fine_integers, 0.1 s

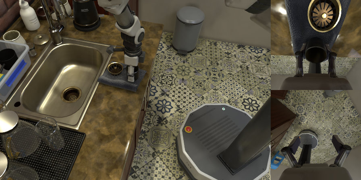R 680 -247 999, 0 0 -100, 0 -100 0, 96. L 331 472 831, 0 0 -100, 71 -70 0, 52. Camera -226 796 1569, 51 -31 -80, -51 -86 1
68013,-24736,99872,31396,-1,-39,9599,33051,47174,83064,28995,12067,-6,5175

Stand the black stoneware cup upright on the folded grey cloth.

67985,-24725,99887,31406,-1,-17,9600,33052,47210,83242,28995,12066,-6,7325
